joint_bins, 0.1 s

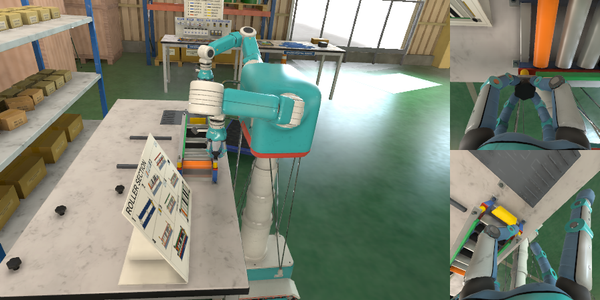R joints 53 116 -52 136 -72 76 44, 273 -421 1068, 0 1 -100, -99 12 0, 32, tips 0 -23 123, 92 0 112, 0 23 123, -94 0 111. L joints 100 46 -97 138 -92 66 64, 262 123 983, 0 0 -100, 69 -72 0, 28, tips 0 20 122, 20 0 122, 0 -21 122, -21 0 123. Torso joints 496. Base. Camera 386 1143 1586, -14 -86 -49, -99 12 6

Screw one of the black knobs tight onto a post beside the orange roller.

128 128 128 128 128 128 128 65 128 128 128 128 128 128 128 128 128 128 128 128 128 128 128 128 128 128 86 26 128 127 127 127 128 127 128 129 127 129 128 127 128 128 128 128
